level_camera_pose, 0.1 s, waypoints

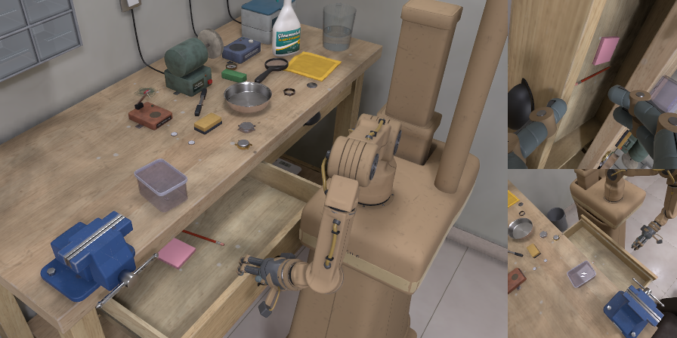R -11 851 703, -59 60 53, -71 -71 2, 34, tips 0 -28 122, 10 19 123, -10 23 123. Camera 1007, 0 63 78, 100 1 0
R497713426441560553429429502034t500500500i500500500m500500500

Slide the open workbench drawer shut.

R500727421431549554435425486022t500506500i500494500m500492500
